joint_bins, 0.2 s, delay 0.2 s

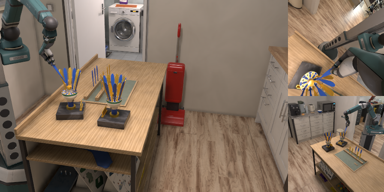R joints 81 30 88 81 151, 139 -488 325, 32 -20 -92, -51 79 -35, 0, tips 15 39 125, 17 52 126, 7 45 63. Torso joints 730. Base. Camera -400 -1989 882, 57 69 -45, 78 -62 3

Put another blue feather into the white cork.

128 130 131 123 129 0 128 128 128 128 128 128 128 128 128 128 128 128 128
